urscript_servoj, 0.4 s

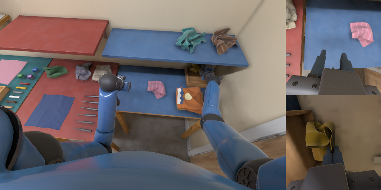R joints 17 33 52 48 -23 -143, 805 -376 907, 94 1 -35, 35 1 94, 6. L joints -9 4 136 1 -107 0, 492 151 1010, 54 -9 -84, -16 -99 0, 37. Torso joints 674. Base. Camera 98 7 1584, 51 6 -86, 11 -99 0
servoj([0.3039, 0.5727, 0.8999, 0.8445, -0.3958, -2.4896]) # right
rq_move(239) # right
servoj([-0.1516, 0.0720, 2.3718, 0.0102, -1.8698, -0.0060]) # left
rq_move(154) # left
set_torso([0.674])
set_base([0.000, 0.000, 0.0000])

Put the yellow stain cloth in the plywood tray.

servoj([0.2999, 0.5924, 0.8610, 0.7303, -0.4290, -2.3875]) # right
rq_move(245) # right
